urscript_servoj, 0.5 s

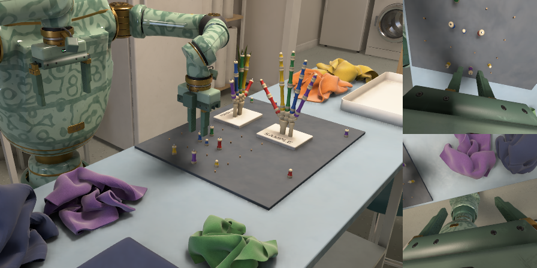R joints 126 44 -89 126 -104 115 -135, 381 -156 1040, 0 0 -100, 0 -100 0, 110. L joints 101 32 -91 94 -126 109 -61, 535 140 901, 0 1 -100, 100 2 0, 32. Torso joints 241. Base. Camera 1238 -661 1391, -59 68 -43, 75 66 2
servoj([2.1952, 0.7673, -1.5534, 2.2017, -1.8186, 2.0096, -2.3572]) # right
rq_move(0) # right
servoj([1.7699, 0.5505, -1.5817, 1.6467, -2.2010, 1.9039, -1.0675]) # left
rq_move(182) # left
set_torso([0.241])
set_base([0.000, 0.000, 0.0000])

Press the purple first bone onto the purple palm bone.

servoj([2.1944, 0.7683, -1.5530, 2.2019, -1.8181, 2.0088, -2.3573]) # right
servoj([1.7254, 0.4749, -1.5805, 1.5785, -2.2176, 1.8556, -1.0347]) # left
set_base([0.000, 0.000, -0.0001])
